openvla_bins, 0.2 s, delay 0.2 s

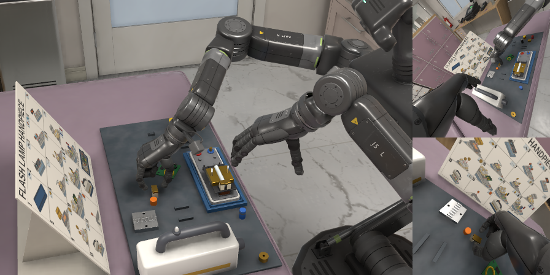R -129 118 1356, -3 80 60, -97 12 -20, 19, tips 15 23 124, 15 71 125, 7 43 74, -10 40 66, -22 39 60. L 121 47 1046, -3 80 60, 93 24 -27, 96, tips 15 12 123, 21 -106 124, 4 -106 125, -13 -107 122, -28 -104 102. Camera 950, 3 -80 -60

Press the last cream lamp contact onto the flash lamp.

128 128 128 128 128 128 30 128 130 128 128 126 128 128 128 128 128 128 128 128 128 128 128 128 128 128 128 128 255 128 128 128 128 128 128 128 128 128 128 128 128 128 128 128
